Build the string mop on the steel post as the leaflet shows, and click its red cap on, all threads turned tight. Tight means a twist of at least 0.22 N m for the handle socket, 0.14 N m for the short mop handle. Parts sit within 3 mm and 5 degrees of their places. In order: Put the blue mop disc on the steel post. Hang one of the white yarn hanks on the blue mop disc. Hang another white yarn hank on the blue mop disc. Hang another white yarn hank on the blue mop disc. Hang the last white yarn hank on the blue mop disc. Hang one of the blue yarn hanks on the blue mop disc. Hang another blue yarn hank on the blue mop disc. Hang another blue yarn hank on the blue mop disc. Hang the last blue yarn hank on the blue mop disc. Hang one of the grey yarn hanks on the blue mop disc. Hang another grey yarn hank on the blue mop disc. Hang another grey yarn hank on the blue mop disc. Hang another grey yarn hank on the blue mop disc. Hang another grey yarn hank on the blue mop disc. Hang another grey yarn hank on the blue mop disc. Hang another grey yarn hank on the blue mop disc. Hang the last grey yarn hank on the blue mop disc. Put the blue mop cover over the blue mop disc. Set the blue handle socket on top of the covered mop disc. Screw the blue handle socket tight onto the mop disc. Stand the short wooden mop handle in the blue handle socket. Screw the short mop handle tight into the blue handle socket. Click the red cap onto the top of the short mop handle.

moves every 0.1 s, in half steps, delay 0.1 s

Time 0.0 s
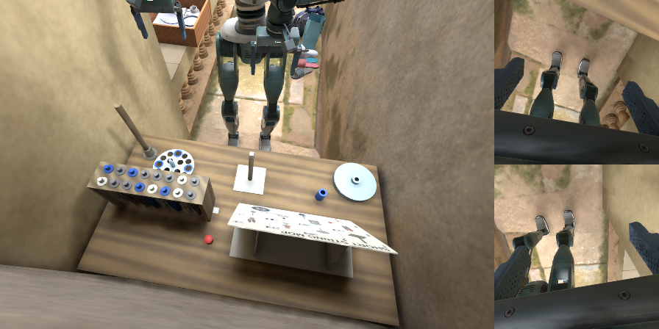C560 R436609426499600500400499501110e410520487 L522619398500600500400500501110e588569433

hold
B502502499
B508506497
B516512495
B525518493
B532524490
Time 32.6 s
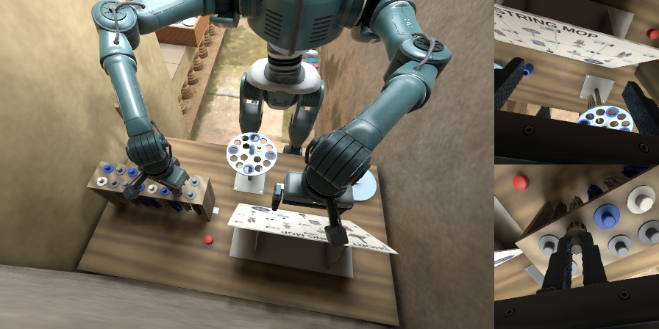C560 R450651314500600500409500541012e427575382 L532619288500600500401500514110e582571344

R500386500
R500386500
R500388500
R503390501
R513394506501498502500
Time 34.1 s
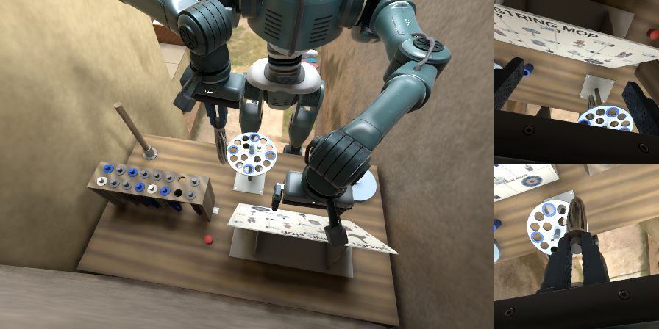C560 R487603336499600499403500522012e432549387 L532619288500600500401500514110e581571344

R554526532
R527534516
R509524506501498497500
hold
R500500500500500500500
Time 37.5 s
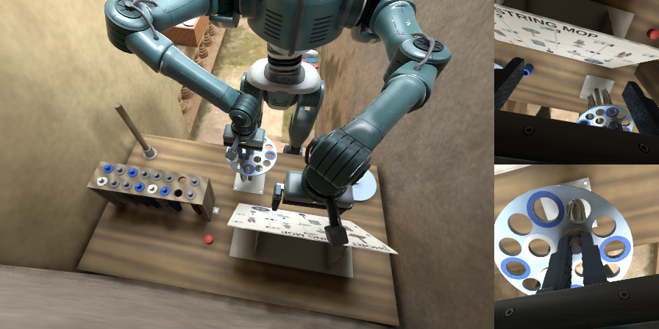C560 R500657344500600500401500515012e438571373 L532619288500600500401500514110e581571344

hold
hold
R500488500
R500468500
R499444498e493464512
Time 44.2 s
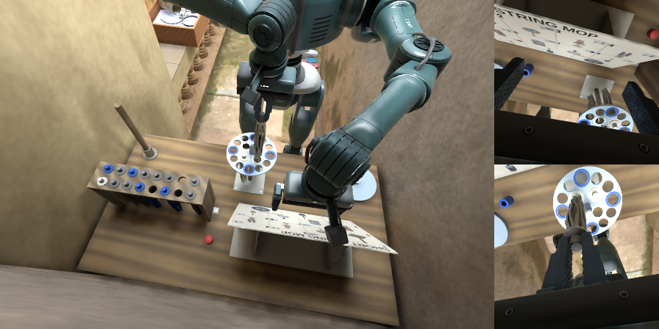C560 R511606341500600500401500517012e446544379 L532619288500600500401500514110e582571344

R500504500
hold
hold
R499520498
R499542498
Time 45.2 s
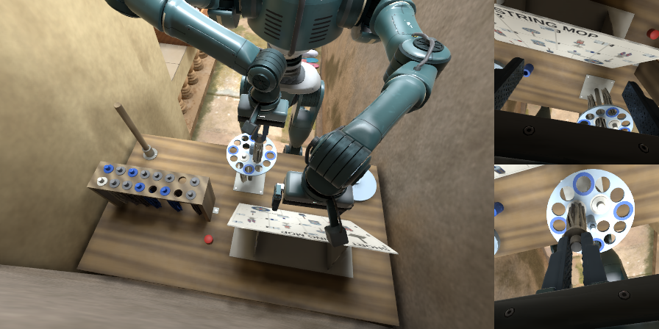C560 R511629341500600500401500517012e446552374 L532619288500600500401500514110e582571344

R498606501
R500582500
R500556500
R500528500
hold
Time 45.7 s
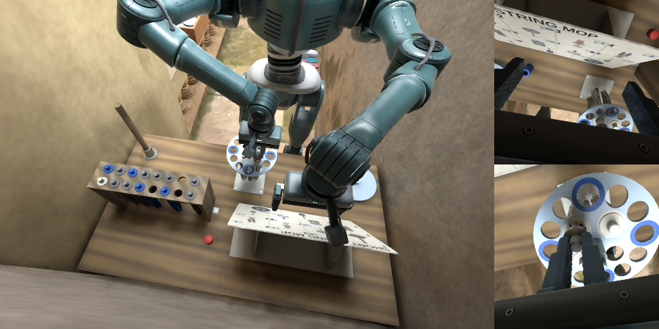C560 R510651341500600500401500516012e448564369 L532619288500600500401500514110e582571344

hold
hold
R500510500
R500520500
R500524500
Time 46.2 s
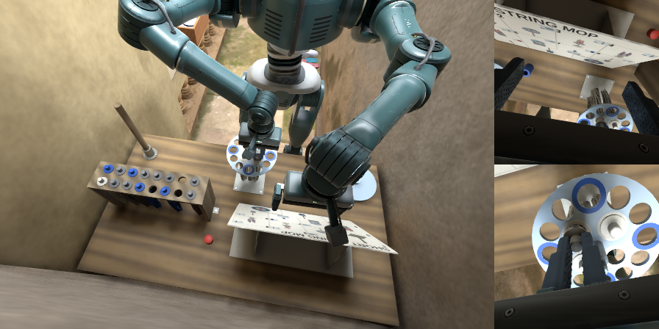C560 R511653341500600500401500516012e448565369 L532619288500600500401500514110e582571344

R500522500
R500514500
hold
hold
hold
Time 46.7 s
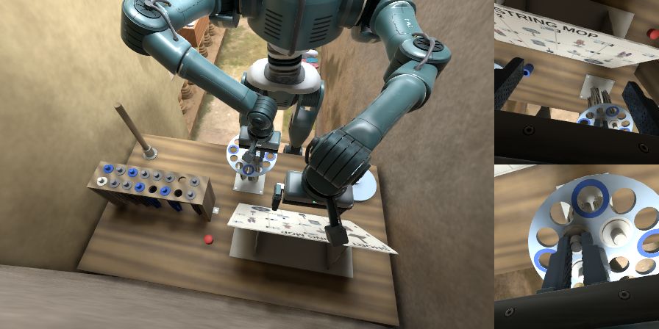C560 R511656341500600500401500516012e449568368 L532619288500600500401500514110e582571344

hold
R500502500500500500510
R500502500500500500508
hold
hold
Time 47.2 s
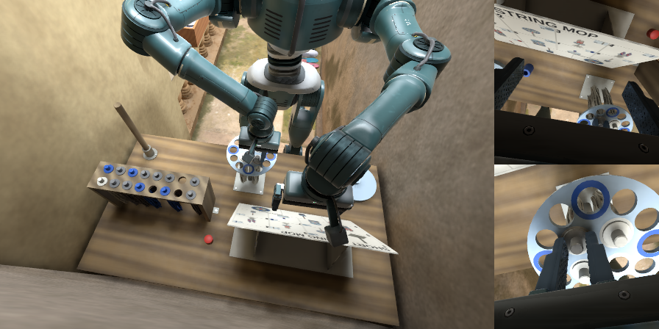C560 R511657341500600500401500516020e449568368 L532619288500600500401500514110e582571344

R500492500
R500474500
R497452499e497468509
R496430500
R485424498
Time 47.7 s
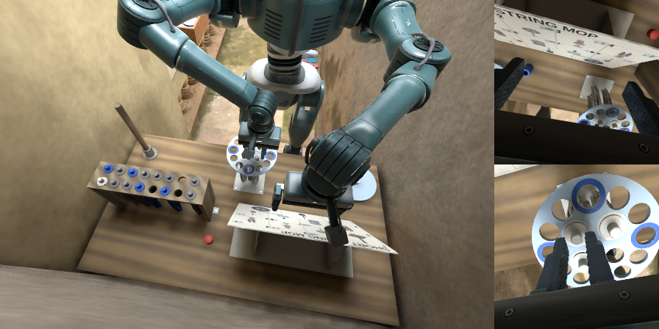C560 R510650341500600500401500516020e448565369 L532619288500600500401500514110e582571344

R460442493
R430470488
R404490483
R391502482500502500509e433506548
R388508481500506500500e437508550
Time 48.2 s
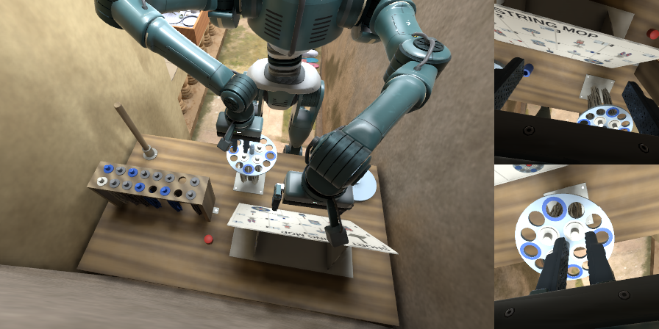C560 R494639339500600500401500517020e437560377 L532619288500600500401500514110e582571344

R390510480500508500500e443512548
R388512481500512500500e449516547
R388512481500514500500
R389514483501516502500
R391512482501516502500
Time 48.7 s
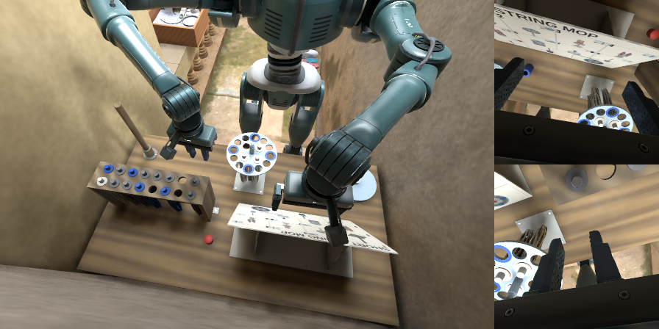C560 R468642335501600500403501525029e422563390 L532619288500600500401500514110e582571344

R390514480498516501500
R388514481498516501500
R388512481500514500500e486512519
R388512481501514502500e491508513
R390512480498516501500e491520508
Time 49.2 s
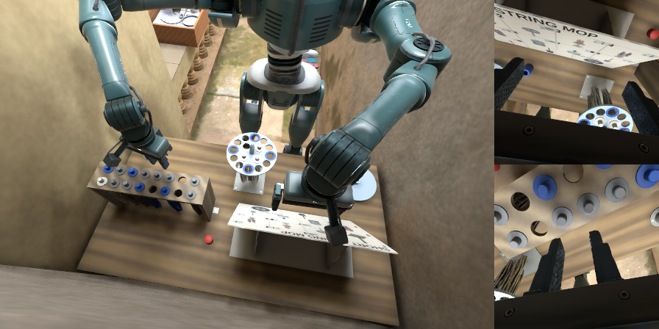C560 R435645330501600500408501539029e416568398 L532619288500600500401500514110e582571344

R390514480498516501500e492532505
R390512480500516500500
R388512481501516502500
R390512480498516501500
R397516480498514501500
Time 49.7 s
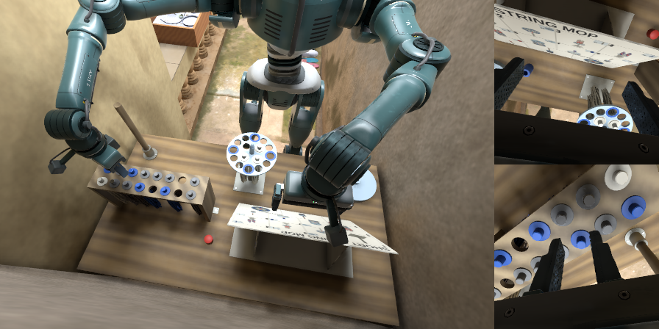C560 R406649325501600501415500552029e415574398 L532619288500600500401500514110e582571344

R417526485498510501500
R445538488499508503500
R474544493
R492538495
R499522498500500500500
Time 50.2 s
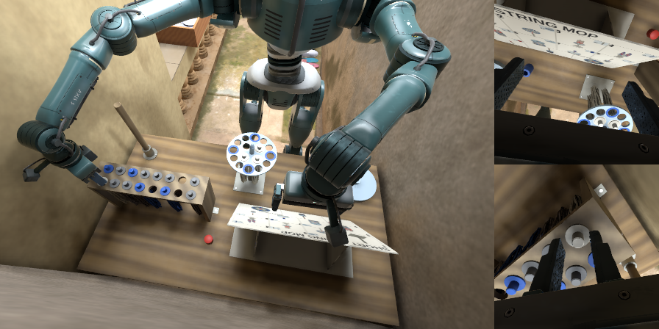C560 R390657323500600500419500558029e420583389 L532619288500600500401500514110e582571344

hold
hold
hold
R499502503
R500502504500500500471
hold
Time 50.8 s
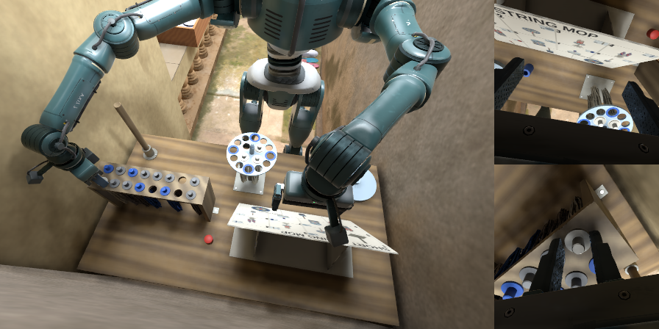C560 R390659323500600500419500558029e421585388 L532619288500600500401500514110e581571344

hold
hold
hold
hold
R500498500
R500480500
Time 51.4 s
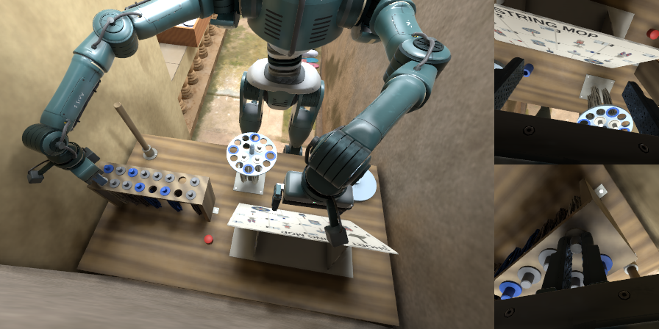C560 R390659323500600500419500558012e421585389 L532619288500600500401500514110e581571344

R500456500
R500426500
R498404501
R500392500
R500390500e502448506
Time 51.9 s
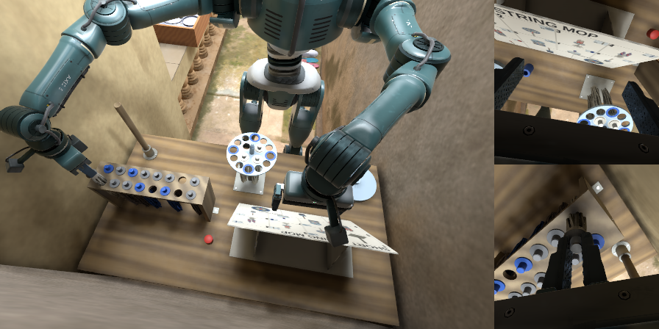C560 R390642323500600500419500558012e419578392 L532619288500600500401500514110e581571344

R500388500e507448503
R500386500e512452500
R504390500e516456495
R513396501500498500500
R538418511500494500500
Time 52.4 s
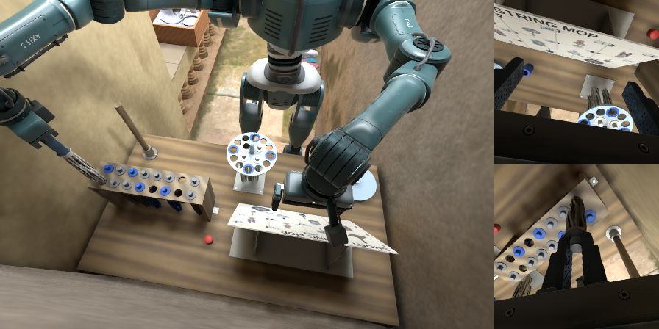C560 R390616323500600500419500559012e420565392 L532619288500600500401500514110e581571344

R567444519500492500500
R589472528500488500500
R603490531502488499500
R609500532502486499500
R610502531502486499500e489490531
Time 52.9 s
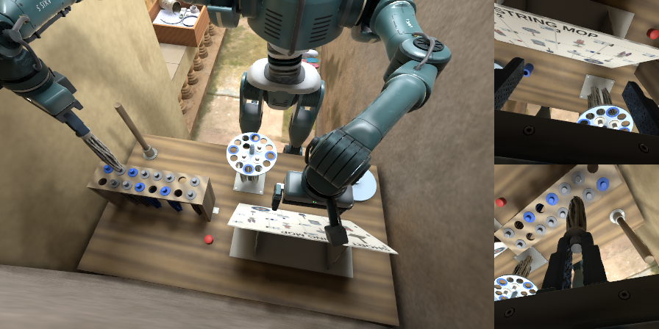C560 R411603329499600500414500551012e416558402 L532619288500600500401500514110e582571344

R611502533501486497500
R611500533501488497500
R610500531501488497500
R610500531502486499500
R610500531502486499500e512482490
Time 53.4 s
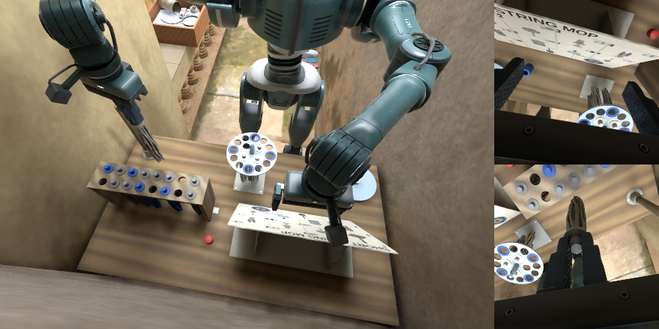C560 R437603336500600500409500541012e414556407 L532619288500600500401500514110e581571344

R610500531502486499500e516478485
R610500531501488497500e520478480
R610500531501488497500e523478473
R610500531499486498500e530476469
R608500531500486500500e536474463
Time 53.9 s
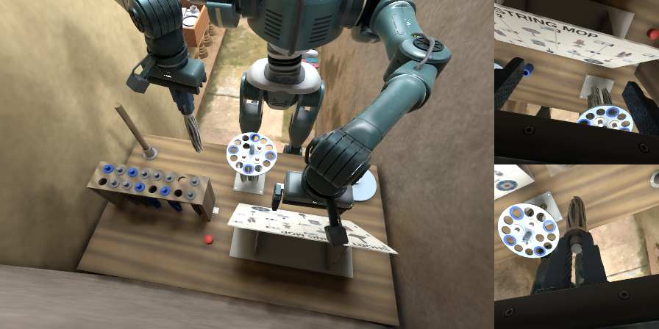C560 R468602345500600500404500529012e419551403 L532619288500600500401500514110e581571344

R609498532500486500500e543472460
R608500531502488499500e548472457
R599508529501488497500e550478459
R587516525501490497500
R557528515500494500500
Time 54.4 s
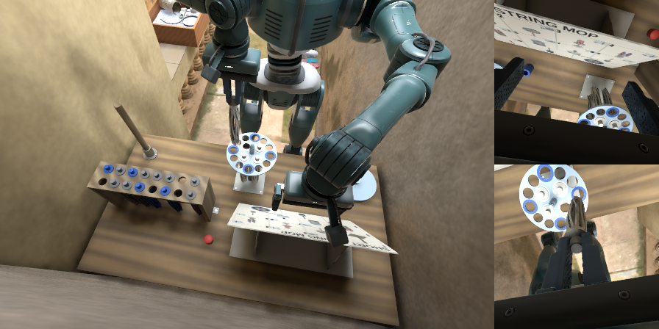C560 R495603352500600500402500518012e430544392 L532619288500600500401500514110e581571344

R529532508500496500500
R509524503
hold
hold
hold
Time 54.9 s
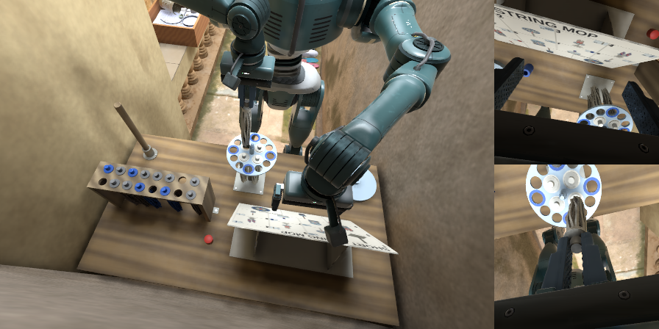C560 R501609354500600500401500515012e435544387 L532619288500600500401500514110e581571344

R501520497
R502544496
R502568499e503522482
R502584499e503526479
R501600502e504538473
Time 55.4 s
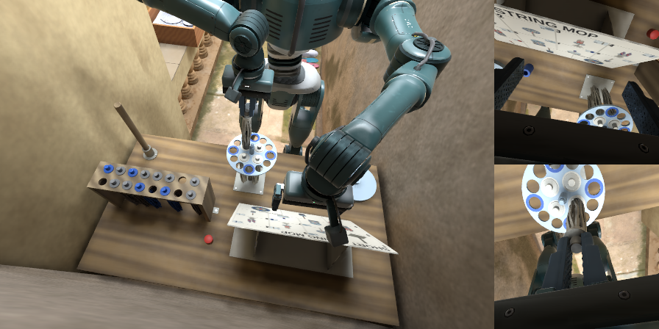C560 R502617354500600500401500515012e435547385 L532619288500600500401500514110e582571344

R501608502e507544470
R499610503e509548470
R499604503e510548472
R499582503e509540477
R500556500e505528485
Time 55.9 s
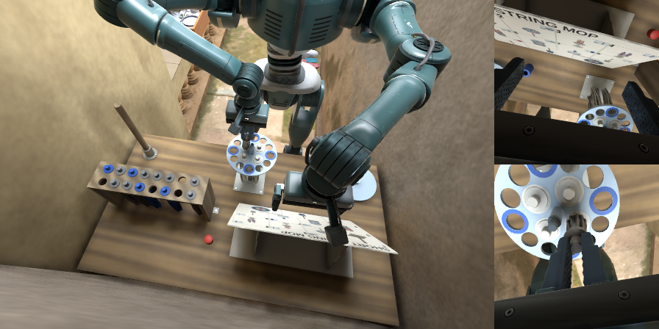C560 R502646354500600501401500515012e437559377 L532619288500600500401500514110e582571344

R500528500e505514492
hold
hold
hold
R498508501
R497518499
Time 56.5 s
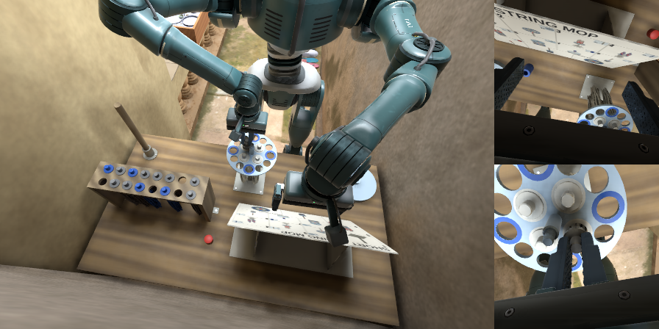C560 R502652354500600500401500515012e439562375 L532619288500600500401500514110e582571344

R497524499
R500522500
R500514500
R500506500
hold
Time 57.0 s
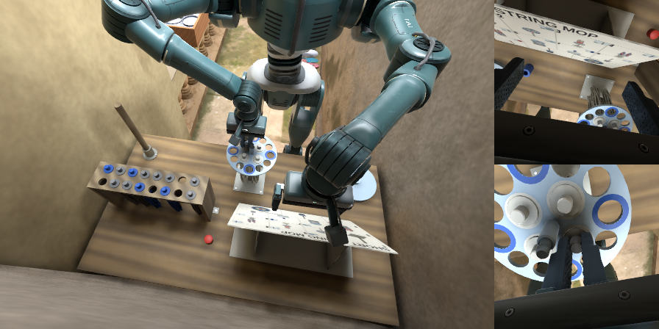C560 R502656354500600500401500515012e439565374 L532619288500600500401500514110e582571344

hold
hold
R500500500500500500510
R500500500500500500508
hold
hold
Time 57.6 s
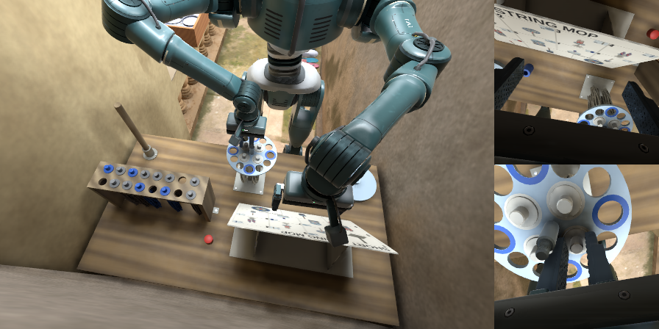C560 R502657354500600500401500515021e439565374 L532619288500600500401500514110e582571344

R500496500
R500478500
R500456500
R499434498
R491424494
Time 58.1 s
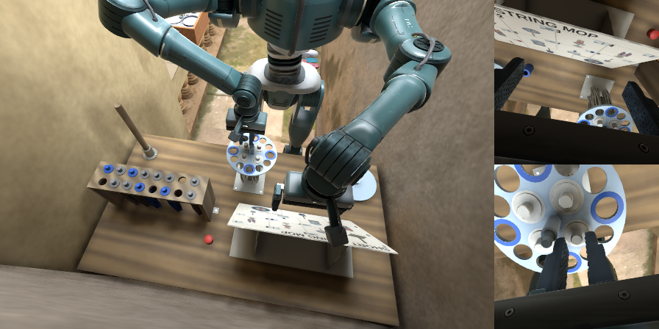C560 R501650354500600500401500515020e438563375 L532619288500600500401500514110e582571344

R471438481e473470532
R447464465e465486534
R424488451500502500500e459506533
R410502441500504500509e458516531
R406512439500508500500e465520527
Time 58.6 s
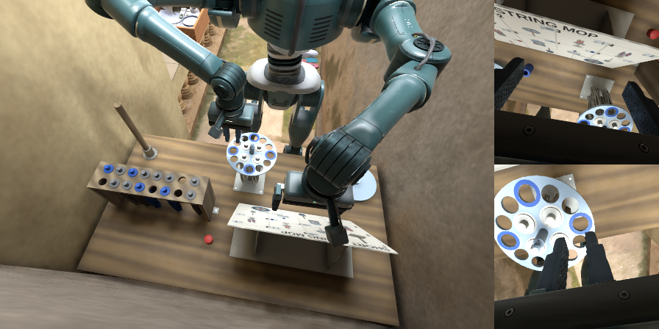C560 R489639346500600500401500516020e431558383 L532619288500600500401500514110e582571344

R406516439500512500500e474520522
R406520439500516500500e478522517
R407524441500520500500e487522506
R407526441500522500500
R409526440498524501500
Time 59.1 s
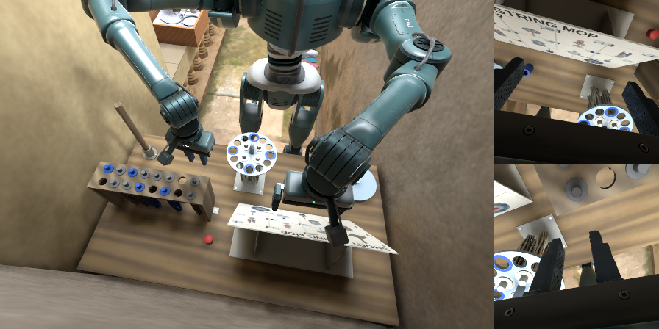C560 R464644331501600501404501529029e424564388 L532619288500600500401500514110e582571344

R409524440498524501500
R410526441499522503500
R427534452499518503500
R448544464498514501500
R473546480
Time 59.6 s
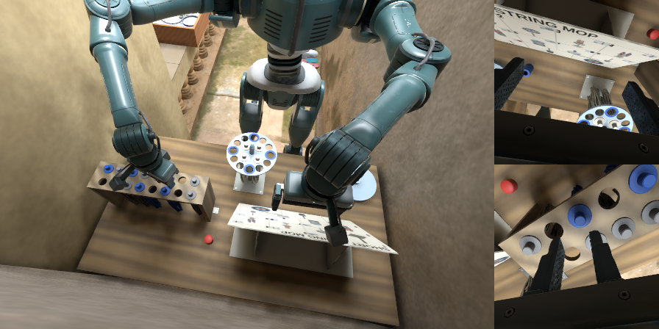C560 R442652317500600501411500547029e424571386 L532619288500600500401500514110e582571344

R490542492
R501526497
hold
hold
hold
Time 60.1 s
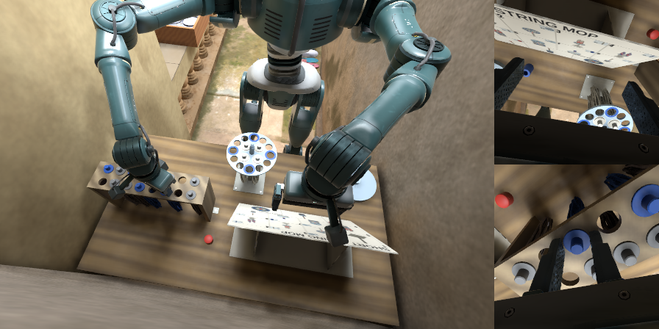C560 R440659315500600500412500548029e426576383 L532619288500600500401500514110e582571344

R501502502
R501502502500502500471
hold
hold
hold
hold
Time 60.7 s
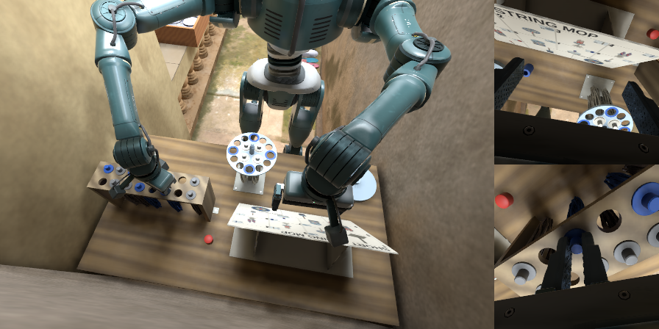C560 R440659315500600500413500549013e426576383 L532619288500600500401500514110e582571344

hold
R500498500
R500480500
R500458500
R500430500e497460509
R500408500
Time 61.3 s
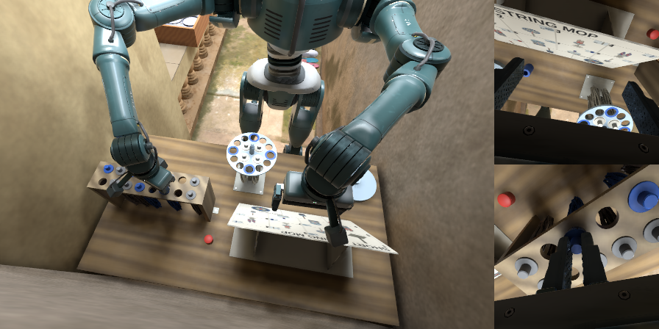C560 R440657315500600500413500549012e425574384 L532619288500600500401500514110e581571344

R500394500
R500392500
R499390498
R499390498
R503392501502498499500
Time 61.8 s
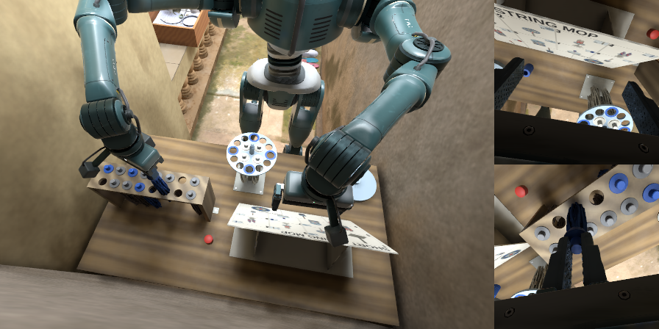C560 R440629315500600500413500549012e424563388 L532619288500600500401500514110e582571344

R508396502e515456505
R528414510500494500500
R553434520501490502500
R579464530501486502500
R595486534500484500500
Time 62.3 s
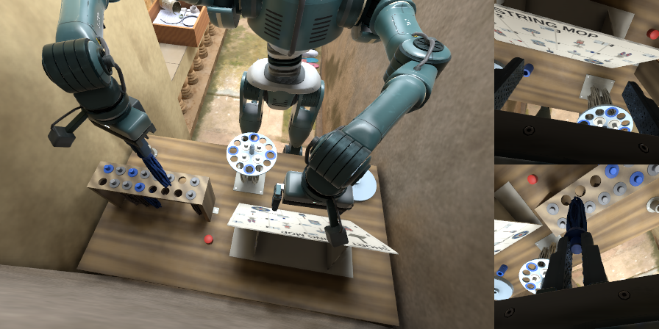C560 R445605317500600500411500545012e427553390 L532619288500600500401500514110e581571344

R600498538500482500500e510482501
R603498538502482499500e516482495
R601498540502482499500e522480490
R603500538502482499500
R603498538499482498500
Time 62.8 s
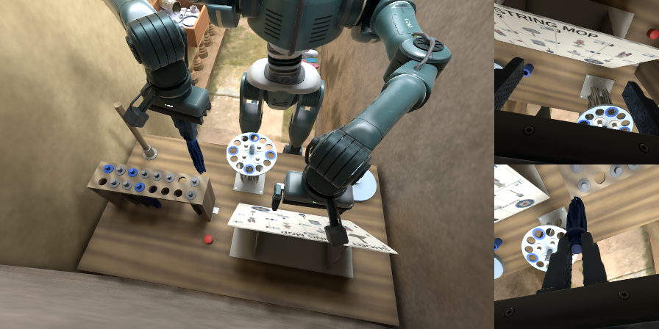C560 R471603327500600500405500531012e430548389 L532619288500600500401500514110e581571344

R603498538499482498500
R601498540500482500500e540480477
R601500540502482499500e548478474
R603498538502482499500e553480475
R600500538500482500500e557484473
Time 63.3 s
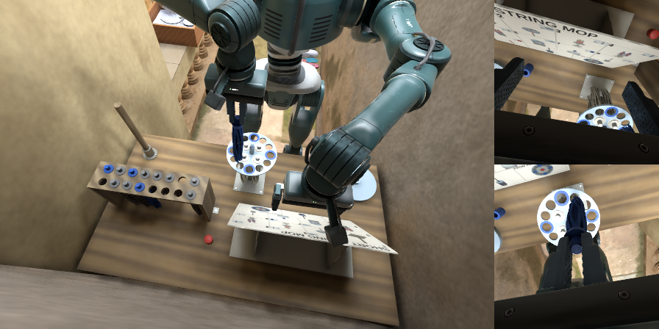C560 R498602337500600500401500515012e440543384 L532619288500600500401500514110e581571344

R594506535500484500500e557490473
R580516529499486498500e550496475
R552528519e533504481
R525532510502496499500e517508486
R508524505502498499500
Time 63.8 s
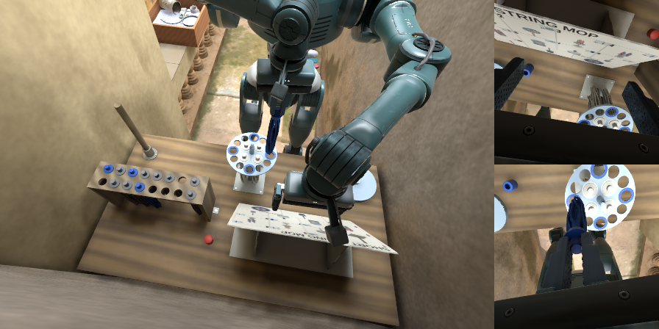C560 R521605345500600500400500502012e453540377 L532619288500600500401500514110e581571344

hold
hold
hold
R499514498
R499532498
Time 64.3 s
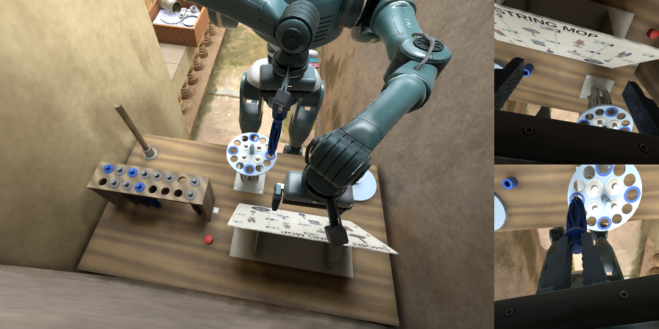C560 R522608345500600500400500501012e454541376 L532619288500600500401500514110e581571344

R498552501
R501562502
R501576502
R500588500e509532480
R499596503e512534478
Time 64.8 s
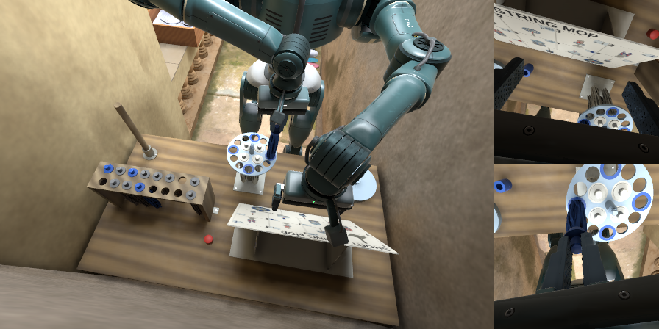C560 R522624345500600501400500501012e454547372 L532619288500600500401500514110e582571344

R499596503
R501590502
R500582500
R500562500
R500542500
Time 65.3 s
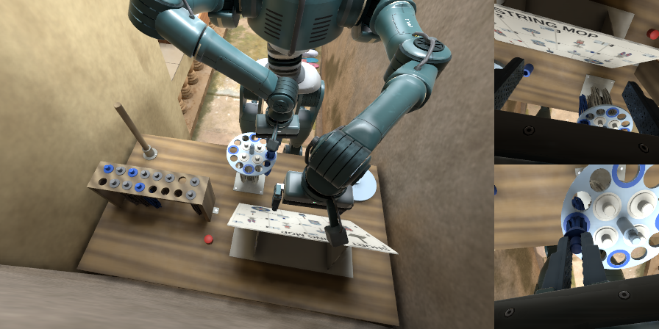C560 R522646345500600501400500501012e458558367 L532619288500600500401500514110e582571344

R500520500
R500506500
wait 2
R500508500
R500518500
R500524500
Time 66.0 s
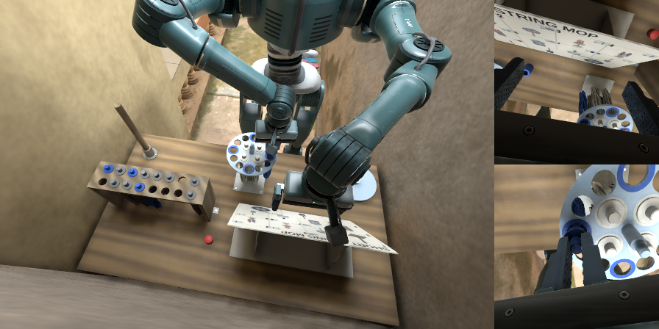C560 R522652345500600500400500501012e458562365 L532619288500600500401500514110e582571344

R500522500
R500514500
hold
hold
hold
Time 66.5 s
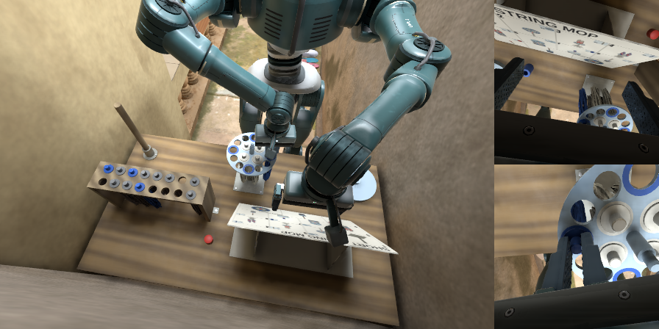C560 R522657345500600500400500501012e459564364 L532619288500600500401500514110e582571344

R500500500500500500510
R500500500500500500508
hold
hold
R500488500e502486503
R500470500
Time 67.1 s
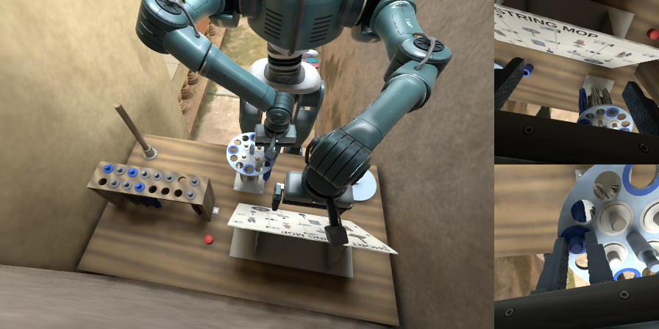C560 R522657345500600500400500501020e459564364 L532619288500600500401500514110e582571344

R497446499
R494426499
R480428494
R456450488
R430476480
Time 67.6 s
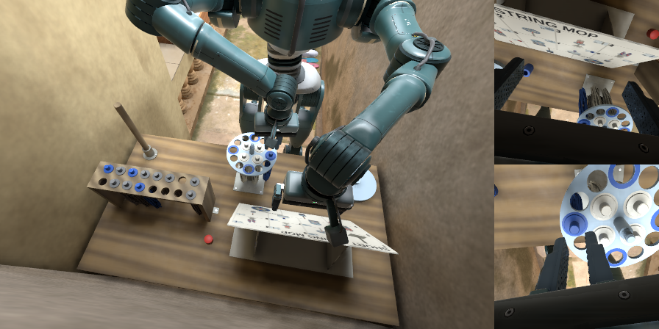C560 R520643345500600500400500501020e456556368 L532619288500600500401500514110e581571344

R408494476500502500500e433498533
R396504472500504500509e431504537
R393508471500508500500e435506539
R395510470500514500500e439512539
R396512472500520500500
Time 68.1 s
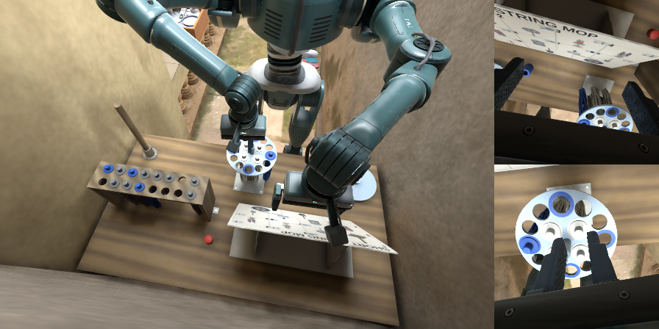C560 R497640339501600500400501504029e439556377 L532619288500600500401500514110e582571344

R396516472501522502500
R393516471501524502500
R393516471499524503500e455534534
R396514472498524501500
R396514472500524500500
